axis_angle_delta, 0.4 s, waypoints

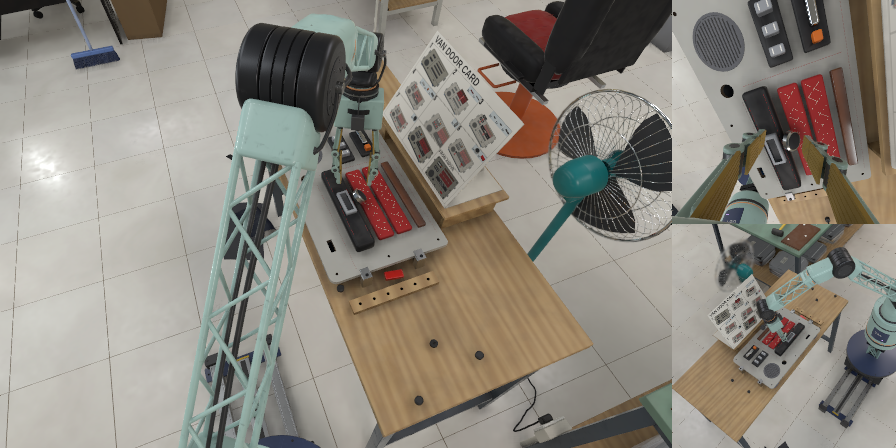R 671 -508 146, -23 11 -97, -44 -90 0, 72. Base. Camera -38 -177 1036, 53 -21 -82, -36 -93 0

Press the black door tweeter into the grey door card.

position: -1.3 -1.6 -0.1; rotation: 0.23 0.29 -0.93 27.8
base: 0.0 0.0 0.0
